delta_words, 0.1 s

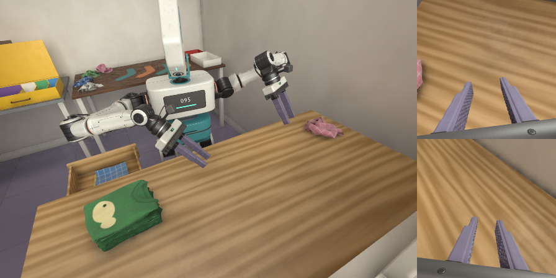R -43 479 538, 76 61 -23, -29 0 -96, 33. L 315 455 750, 42 85 -33, -61 0 -79, 50. Base. Camera 1450, -3 59 81, 100 6 0

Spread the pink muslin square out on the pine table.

R left 1 tipaway 0 L left 1 near 1 tipaway 0 B500500541
